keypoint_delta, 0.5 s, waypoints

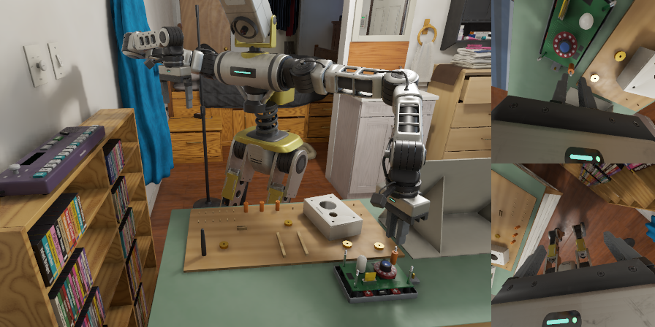R -235 242 1084, 0 100 0, -78 0 63, 110. L 354 460 623, 8 100 3, -35 0 94, 20. Base. Camera 569, 0 40 92, 100 0 0

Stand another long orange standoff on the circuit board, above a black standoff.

R500500500 L395492599488501502496501496 B500500500
